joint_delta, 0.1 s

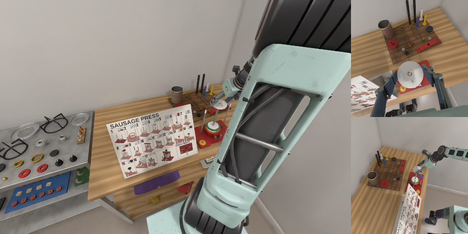R joints 50 12 2 113 31 38 -65, 435 -318 271, 47 -4 -88, -9 -100 0, 78. Torso joints 429. Base. Camera -4 106 709, 67 -25 -70, -36 -93 0

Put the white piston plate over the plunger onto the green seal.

R508525509523530459461490 B500500500
